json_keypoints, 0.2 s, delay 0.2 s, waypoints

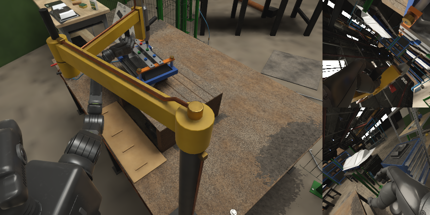R 690 -149 567, 26 92 -30, 96 -27 0, 56, tips 15 11 124, 21 82 125, 4 82 125, -12 83 122, -28 85 110. L 13 876 562, 10 96 26, -99 11 0, 0, tips 16 -42 123, 24 -53 125, 6 -48 124, -10 -44 56, -22 -42 51. Base. Camera 356 -96 1090, -14 67 -73, 99 15 -5
{"right": {"points": [659.1, -259.4, 602.0, 653.6, -138.7, 566.6, 727.2, -159.5, 566.6], "thumb": [14.6, 10.8, 124.2], "index": [21.0, 82.0, 125.1], "middle": [3.7, 82.5, 125.0], "ring": [-12.5, 83.3, 122.1], "little": [-28.0, 84.5, 109.7]}, "left": {"points": [0.3, 761.2, 531.5, 2.6, 877.5, 562.4, 22.5, 875.4, 562.4], "thumb": [16.0, -41.7, 122.9], "index": [23.7, -53.0, 124.9], "middle": [5.6, -47.8, 124.0], "ring": [-10.0, -43.5, 55.7], "little": [-21.8, -41.6, 50.8]}, "base": [0.0, 0.0, 0.000]}

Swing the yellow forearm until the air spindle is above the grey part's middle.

{"right": {"points": [659.3, -260.1, 601.6, 653.3, -139.1, 566.4, 727.8, -160.3, 566.3], "thumb": [14.9, 10.5, 124.3], "index": [21.1, 82.2, 125.1], "middle": [3.7, 82.3, 125.0], "ring": [-12.4, 83.4, 122.1], "little": [-27.3, 84.0, 109.7]}, "left": {"points": [-23.3, 768.9, 531.2, -27.0, 885.2, 562.1, -7.0, 884.1, 562.1], "thumb": [16.0, -47.9, 120.7], "index": [21.8, -49.2, 122.4], "middle": [5.8, -46.0, 123.1], "ring": [-10.1, -43.5, 55.4], "little": [-21.4, -41.6, 50.8]}, "base": [0.1, -0.1, 0.000]}
